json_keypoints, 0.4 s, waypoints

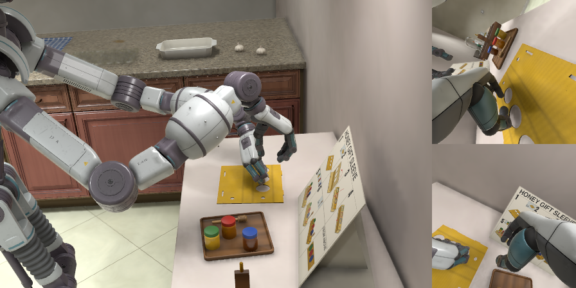R 788 -358 1062, -13 15 -98, 94 -31 -17, 37, tips 22 29 153, 30 87 154, 6 87 154. L 814 -215 881, 45 -24 -86, 36 93 -7, 13, tips 24 -35 133, 26 -82 135, 9 -54 93. Camera 331 -1685 1815, 19 87 -45, 97 -25 -7
{"right": {"points": [803.8, -376.4, 1179.7, 761.3, -349.3, 1067.1, 814.8, -366.9, 1057.2], "thumb": [21.6, 29.4, 153.4], "index": [29.7, 87.2, 154.5], "middle": [6.0, 86.8, 154.4]}, "left": {"points": [760.3, -187.1, 984.8, 819.7, -200.1, 880.1, 808.0, -230.8, 882.4], "thumb": [24.0, -34.9, 133.4], "index": [25.8, -82.1, 135.4], "middle": [8.8, -54.4, 92.9]}}

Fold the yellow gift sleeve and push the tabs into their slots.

{"right": {"points": [803.7, -376.3, 1179.7, 761.1, -349.2, 1067.1, 814.9, -366.9, 1057.2], "thumb": [21.6, 29.1, 153.4], "index": [29.7, 87.0, 154.6], "middle": [6.0, 86.9, 154.5]}, "left": {"points": [760.8, -186.4, 963.9, 820.2, -199.4, 859.2, 808.4, -230.3, 861.6], "thumb": [24.1, -34.7, 133.4], "index": [25.8, -82.2, 135.4], "middle": [8.8, -54.4, 93.1]}}
